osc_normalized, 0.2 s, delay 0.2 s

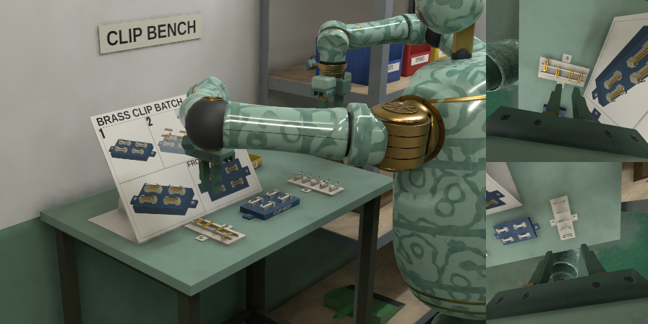R 499 -157 194, -1 -1 -100, 1 -100 1, 52. L 541 235 110, 0 -2 -100, 100 3 0, 20. Base. Camera -453 1203 661, 64 -69 -33, -73 -68 0

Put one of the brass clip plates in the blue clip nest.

[0.123, -0.104, -0.127, -0.003, 0.001, 0.001, 0.05, 0.000, 0.000, 0.000, 0.000, 0.000, 0.000, 0.63, 0.000, 0.000, 0.000]
